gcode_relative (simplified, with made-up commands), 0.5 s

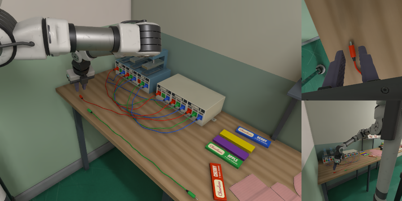R 565 282 61, 6 35 -93, 99 -16 0, 23. Base. Camera 152 -550 631, 61 55 -58, 70 -71 6

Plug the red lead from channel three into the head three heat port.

G91 G1 X-2.7 Y-1.8 Z-31.2 A0.0 B0.0 C-0.4 S23.0
